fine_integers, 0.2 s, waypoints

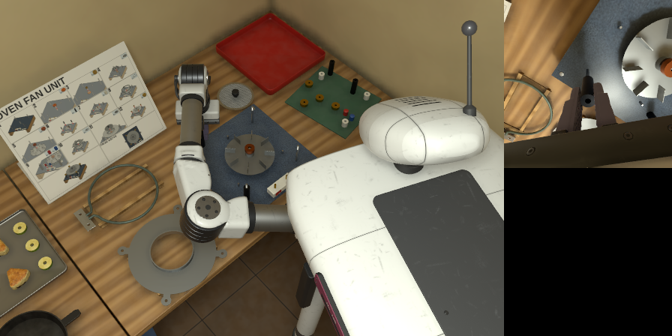R 652 267 165, 0 0 -100, -30 -95 0, 17. Base. Camera -236 426 1311, 53 -18 -83, -32 -95 0
65209,26734,16509,31036,-4758,63,1664,0,0,0

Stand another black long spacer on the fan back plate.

65208,26724,14104,31072,-4851,124,0,3,7,2
